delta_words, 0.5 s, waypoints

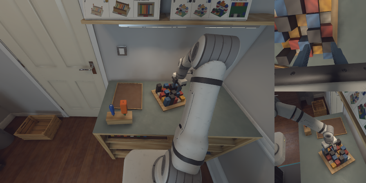R 303 578 584, 0 100 1, 32 0 -95, 47. Base. Camera 755, 0 72 69, 100 0 0

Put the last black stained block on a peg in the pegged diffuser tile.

R left 11 up 35 near 39 tipaway 0 B500500500
